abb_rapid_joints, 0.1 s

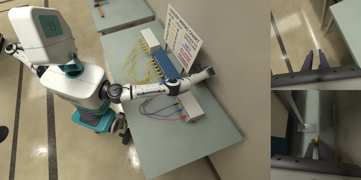R joints 89 66 -117 31 -43 70 -79, 494 -661 16, 33 21 -92, 55 -83 1, 16. L joints 120 80 -106 130 -94 93 74, 391 360 161, 28 13 -95, 42 -91 0, 24. Torso joints 357. Base. Camera -204 -493 973, 42 22 -88, 35 -93 -7
T_ROB_R: MoveAbsJ [88.9,66.2,-116.7,30.5,-42.7,69.5,-79.3], vmax, fine, tool0;
T_ROB_R: g_MoveTo 15.6;
T_ROB_L: MoveAbsJ [120.2,80.0,-105.5,130.5,-94.1,92.8,73.7], vmax, fine, tool0;
T_ROB_L: g_MoveTo 23.8;
Set_torso [356.9];
Set_base [0.0,0.0,0.0];

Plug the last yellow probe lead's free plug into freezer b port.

T_ROB_R: MoveAbsJ [88.5,65.9,-116.6,29.9,-42.4,69.7,-79.6], vmax, fine, tool0;
T_ROB_R: g_MoveTo 0.9;
T_ROB_L: MoveAbsJ [120.2,80.0,-105.5,130.4,-94.1,92.8,73.7], vmax, fine, tool0;
Set_base [0.1,-0.1,0.0];
